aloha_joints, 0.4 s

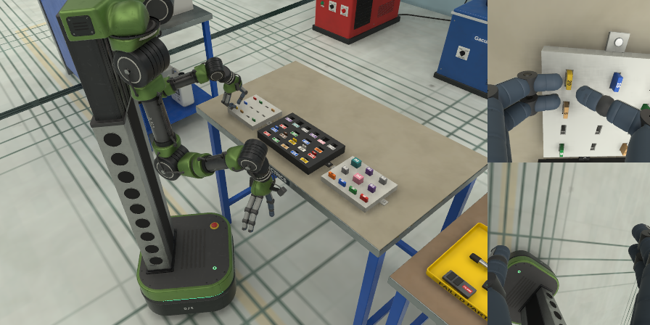R joints 31 -2 122 14 -110 98, 378 -446 78, -14 -44 -89, -57 -70 43, 126, tips 0 -75 146, 12 74 147, -12 74 147. L joints 2 -31 136 -23 -67 -147, 330 274 40, 6 3 -100, 83 55 7, 13, tips 0 16 130, 12 -14 130, -12 -15 131. Torso joints 685. Base. Camera 344 -1299 1080, 0 75 -66, 100 -6 -7
[0.040, -0.547, 2.377, -0.397, -1.170, -2.562, 0.11, 0.000, 0.016, 0.130, 0.012, -0.014, 0.130, -0.012, -0.015, 0.131, 0.547, -0.039, 2.127, 0.249, -1.915, 1.719, 1.00, 0.000, -0.075, 0.146, 0.012, 0.074, 0.147, -0.012, 0.074, 0.147, 0.685, 0.000, 0.000, 0.000]

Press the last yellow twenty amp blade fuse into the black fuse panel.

[0.047, -0.559, 2.358, -0.402, -1.138, -2.558, 0.11, 0.000, 0.016, 0.130, 0.012, -0.015, 0.130, -0.012, -0.015, 0.131, 0.548, -0.040, 2.127, 0.249, -1.915, 1.718, 1.00, 0.000, -0.075, 0.146, 0.012, 0.074, 0.147, -0.012, 0.074, 0.147, 0.685, 0.000, 0.000, 0.000]
